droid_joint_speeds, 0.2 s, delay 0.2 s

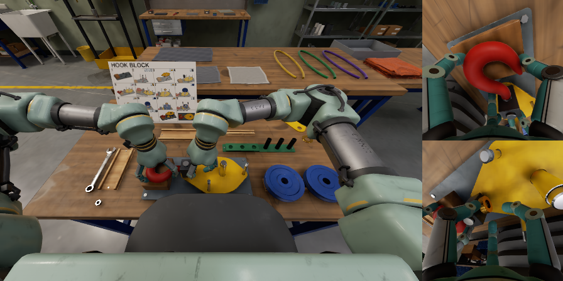R joints 87 14 -89 122 -125 96 49, 347 49 913, 0 21 -98, -86 -50 -10, 43, tips 0 -33 148, 24 14 147, -24 14 147. L joints 97 46 -105 135 -121 94 69, 352 185 891, -2 -2 -100, 99 16 -2, 95, tips 0 57 147, 50 -28 146, -44 -27 147. Torso joints 330. Base. Head 0 50. Camera 103 3 1360, 64 0 -77, 0 -100 0

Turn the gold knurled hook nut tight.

[0.00, 0.04, -0.02, -0.10, 0.03, -0.05, -0.12, 0.72, 0.000, 0.000, 0.000, 0.000, 0.000, 0.000, 0.000, 0.000, 0.000, 0.00, 0.00, 0.00, 0.00, 0.00, 0.00, 0.00, 0.44, 0.000, 0.000, 0.000, 0.000, 0.000, 0.000, 0.000, 0.000, 0.000, 0.000, 0.000, 0.000, 0.00, 0.00, 0.00]
